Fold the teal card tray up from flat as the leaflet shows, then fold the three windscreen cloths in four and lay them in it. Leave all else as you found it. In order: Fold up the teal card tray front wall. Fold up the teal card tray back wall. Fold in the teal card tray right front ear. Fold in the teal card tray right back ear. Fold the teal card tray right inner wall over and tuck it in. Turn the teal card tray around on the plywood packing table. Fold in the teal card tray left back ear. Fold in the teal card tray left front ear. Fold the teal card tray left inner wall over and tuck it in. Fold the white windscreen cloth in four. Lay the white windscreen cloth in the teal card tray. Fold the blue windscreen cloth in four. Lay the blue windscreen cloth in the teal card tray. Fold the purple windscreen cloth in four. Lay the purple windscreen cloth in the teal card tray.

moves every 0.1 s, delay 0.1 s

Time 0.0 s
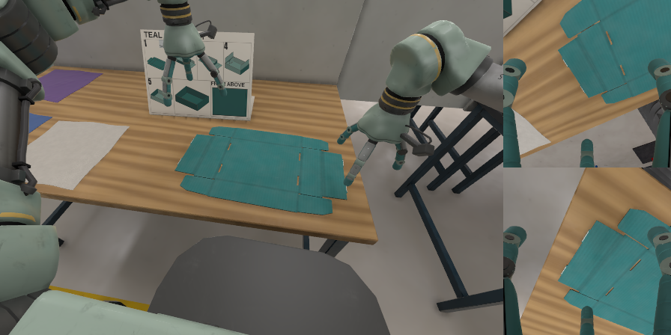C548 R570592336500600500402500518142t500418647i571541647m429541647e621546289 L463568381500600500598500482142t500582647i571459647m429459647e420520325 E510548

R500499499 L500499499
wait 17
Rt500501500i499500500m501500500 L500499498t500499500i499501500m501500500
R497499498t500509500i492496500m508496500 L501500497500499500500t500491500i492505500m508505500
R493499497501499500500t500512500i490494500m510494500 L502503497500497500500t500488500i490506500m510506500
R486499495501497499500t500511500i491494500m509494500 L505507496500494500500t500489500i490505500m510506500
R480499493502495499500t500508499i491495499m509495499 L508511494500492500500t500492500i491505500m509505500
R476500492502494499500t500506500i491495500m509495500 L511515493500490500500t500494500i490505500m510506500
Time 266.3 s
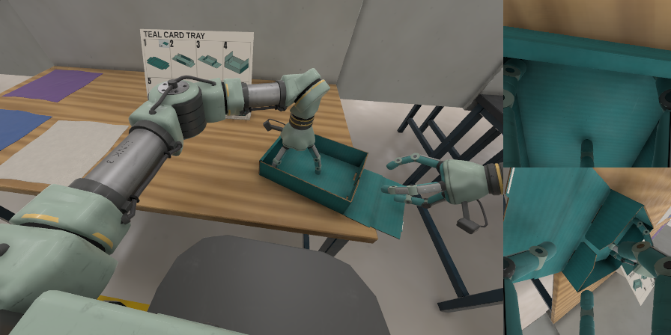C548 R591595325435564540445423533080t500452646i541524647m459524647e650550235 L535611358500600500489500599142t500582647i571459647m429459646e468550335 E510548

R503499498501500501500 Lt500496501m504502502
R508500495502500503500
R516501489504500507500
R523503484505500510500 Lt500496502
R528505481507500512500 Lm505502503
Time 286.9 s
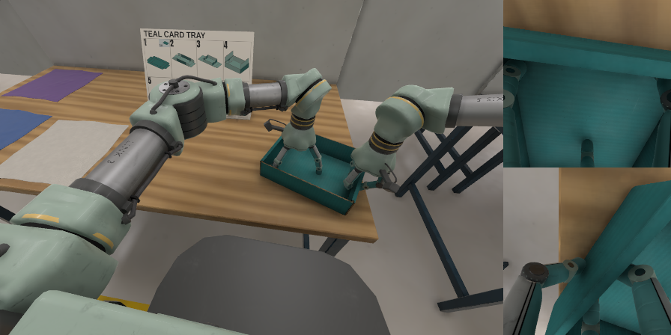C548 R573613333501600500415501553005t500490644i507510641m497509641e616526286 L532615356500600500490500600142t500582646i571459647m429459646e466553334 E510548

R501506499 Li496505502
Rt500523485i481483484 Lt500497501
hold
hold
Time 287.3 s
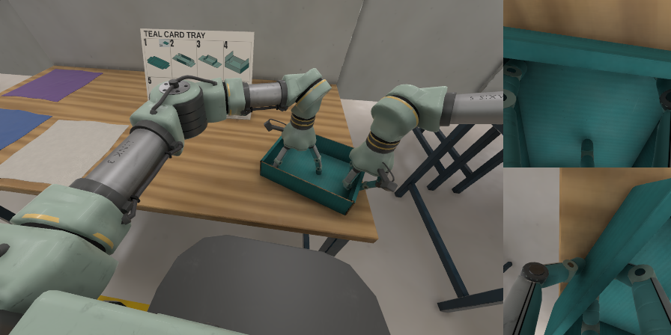C548 R573613333502600499415502553005t500490644i507509641m497509641e616526287 L532615356500600500490500600142t500582646i571459647m429459647e466553334 E510548

R501505499499500499500t500512494i489491493m510490493 Lm506503502
R500505499t500500499i499500500m501500500 Li496505502
R500504500498500498500t500499500i501501500m499501500
R499503500t500497500i502501500m498501500 Lt500496502
Rt500496500i503500499m497500499 Li496505502m505503502
R498497500t500488501i509503502m490502502
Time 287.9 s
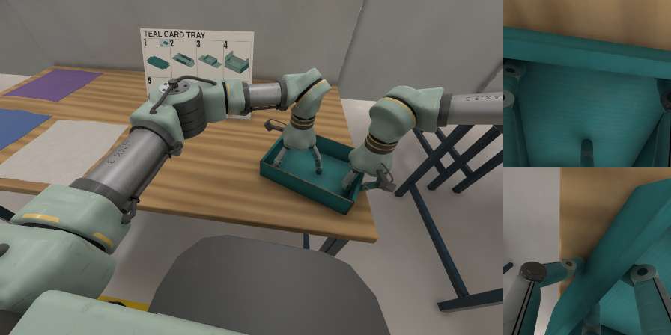C548 R576610335504600498414504552011t500488644i509512642m495512641e619523290 L535611358500600500489500599142t500582647i571459647m429459647e469549335 E510548

R498496500500500499500t500482502i521507504m479508504
R498496501t500484502i524509505m475509505 Li496505502
R497496501499500499500i517505503m481505504 Lt500497501
R497496501i504500501m493500501
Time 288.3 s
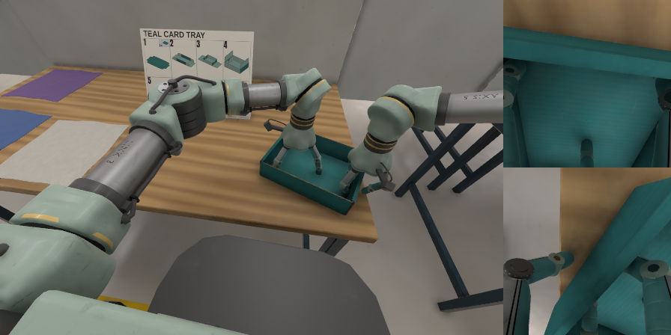C548 R576609335505600498414505552048t500470646i529518646m474518645e618522290 L535611357500600500489500599142t500582647i571459646m429459647e468549334 E510548

R497496501499500499500t500498500i497497500m500498500
Rm502498500
R498497501500500499500
Lt500498501
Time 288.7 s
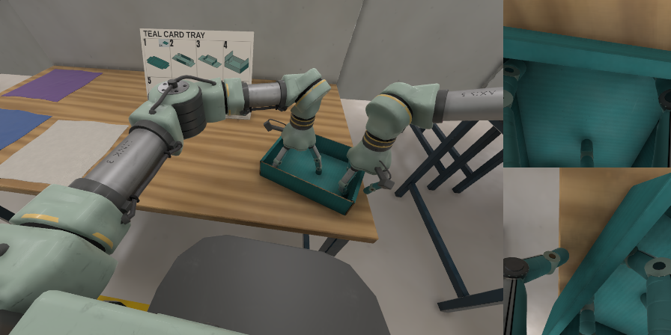C548 R575609335505600497415506552051t500467646i529517646m471517646e617521291 L535611357500600500489500599142t500582647i571459646m429459647e468549334 E510548

hold
R499499500
hold
Lm505504502
Rt500495500i504503500m496502500
R499498500t500487500i512507500m489506500 Lt500498500
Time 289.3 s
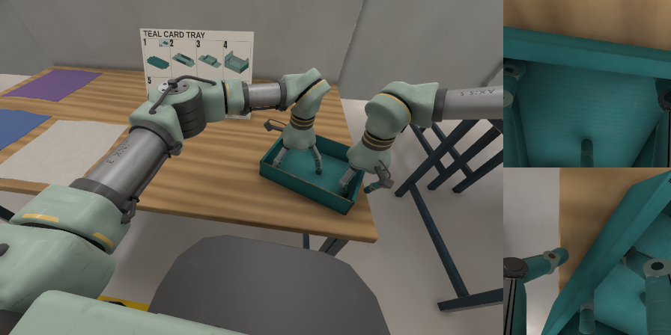C548 R575608335506600497415507552051t500466646i529517646m471517646e617521291 L535611357500600500489500599142t500582647i571459646m429459646e468549334 E510548

R499497500t500479500i519511500m482510500
R499494500t500475500i523513500m477513500 Lt500499500
R499491500500500499500t500475500i524514500m476514500 Li496506503
R499489499t500474500i524514500m475514500
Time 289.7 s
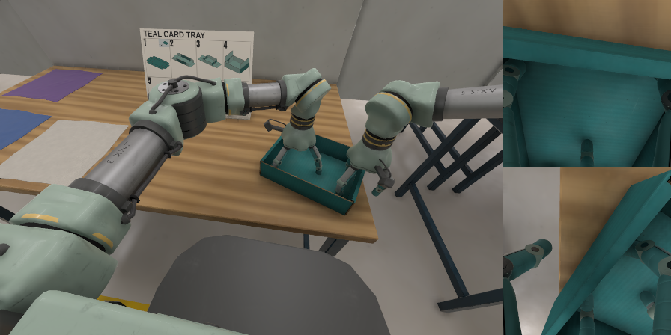C548 R575607335506600497415507552106t500439647i552530647m448530647e617521291 L535611357500600500489500599142t500582646i571459646m429459646e468549334 E510548

R499488499t500482501i519511500m481511500 Lt500498501
R500488499499500499500
R500487499t500494499
R501488499t500496499 Lt500497502i495505502
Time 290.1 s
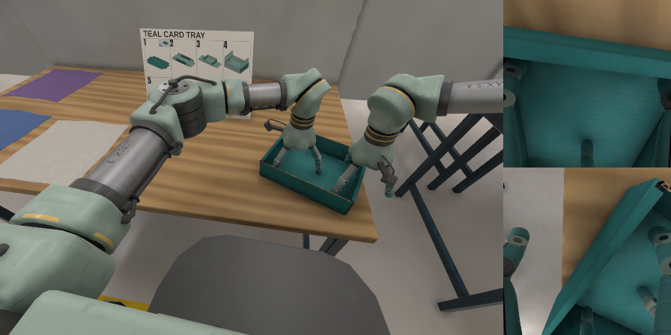C548 R576604335507600496415508552142t500420648i572542647m429541647e617518290 L535611357500600500489500599142t500582646i571459647m429459646e469549334 E510548

R500488499t500498499
R501488499
R501488499 Lm505503503
R501488499 Lt500497501
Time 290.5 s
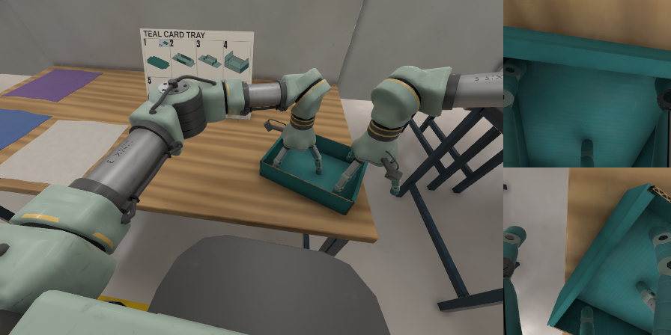C548 R576601334507600496415508552142t500418647i572542647m429541647e617517289 L535611357500600500489500599142t500582647i571459647m429459646e469549334 E510548

R501488499500500499500
R501488498499500499500
R502488498499500498500 Lt500498500
R502488498
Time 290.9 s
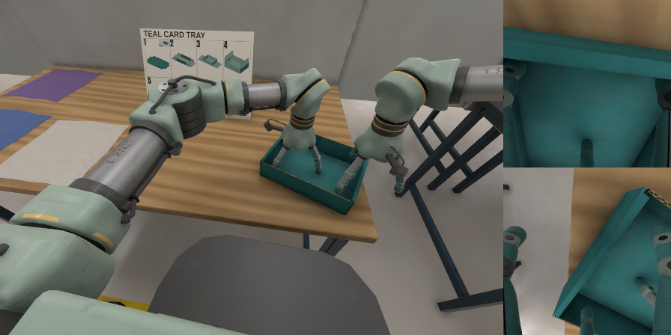C548 R577597334508600496415509551142t500418647i572542647m429541647e617514288 L535611357500600500489500599142t500582647i571459646m429459647e468549334 E510548

R502487498499500498500
R502487497498500498500
R503486497498500498500 Lm505503502
R503487497498500498500
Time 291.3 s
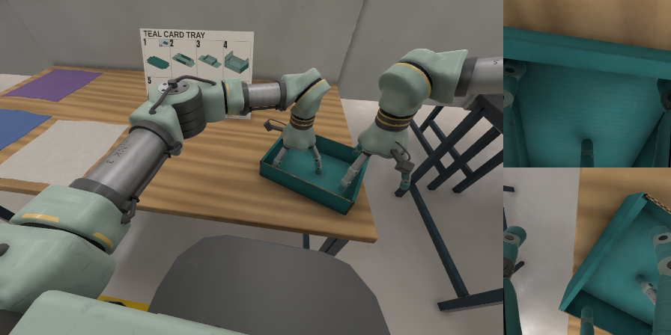C548 R578594333510599494415511551142t500418647i572542647m429541647e616512287 L535611357500600500489500599142t500582646i571459646m429459647e468549334 E510548

R504488497499500497500
R504489497
R505490497499500497500 Lt500498501
R505493496 Lm505503501
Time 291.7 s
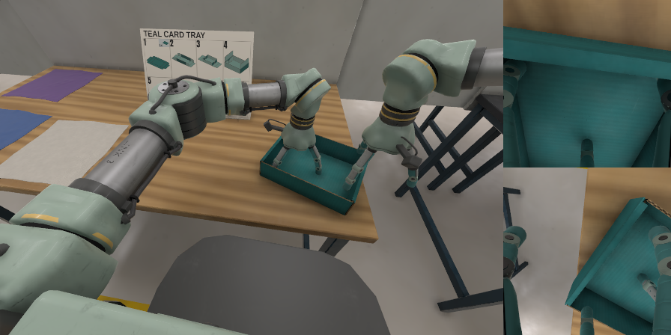C548 R579590332512599494415514551142t500418647i572542647m429541647e616510286 L535611357500600500489500599142t500582646i571459646m429459647e468549334 E510548

R506495496 Lt500497501
R506497496499500499500 Lt500497502
R507498495
R507499494 Lt500496502
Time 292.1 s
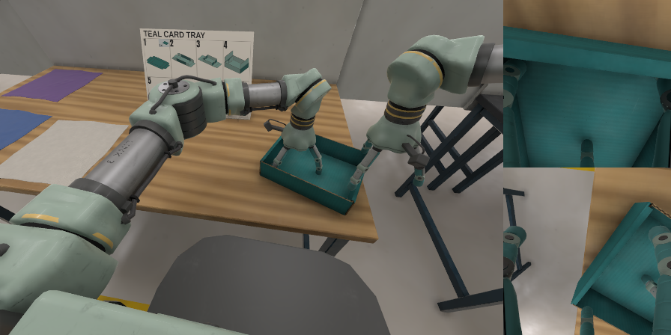C548 R582589331513599492415515551142t500418647i572542647m429541647e617509285 L535611357500600500489500599142t500582647i571459646m429459646e469549334 E510548

R508500494
R507501495 Lm504503503
R505501496 Lt500497501
hold
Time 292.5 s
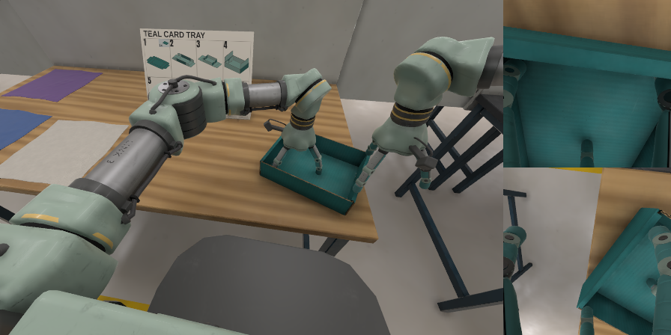C548 R584590330513599492415515551142t500418647i572542647m429541647e619509283 L535611357500600500489500599142t500582647i571459646m429459646e468549334 E510548

hold
Lt500498501
hold
R499499500 Lt500498500
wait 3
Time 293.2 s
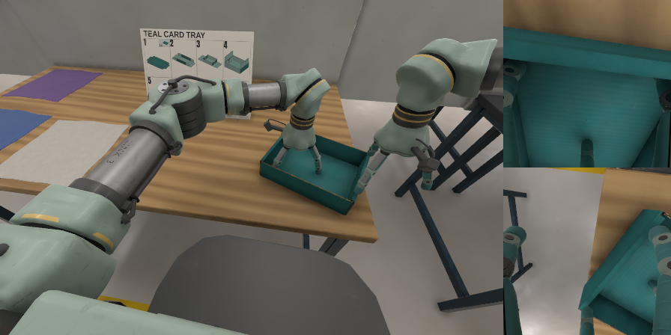C548 R585590329513599492415515551142t500418647i572542647m429541647e619509283 L535611357500600500489500599142t500582646i571459646m429459647e468549334 E510548

R500500501
R501502501 Li496505503
R502504502
R502505502 Lt500498501m505504501
R501506502
R500506501
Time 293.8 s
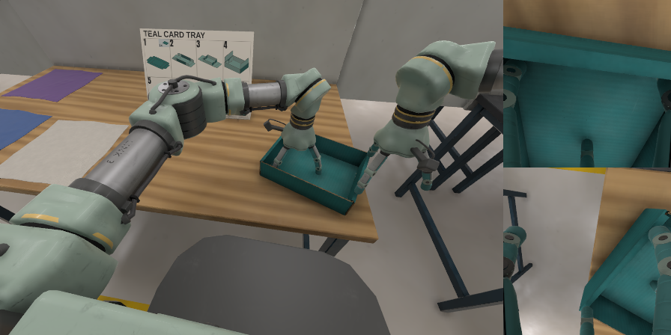C548 R585591330513599492415515551142t500418647i572542647m429541647e619510283 L535611357500600500489500599142t500582646i571459647m429459647e469549334 E510548

R499507500 Lt500497502
R499507500 Lt500496502m505503502
R499508500
R499508500 Lm505503503
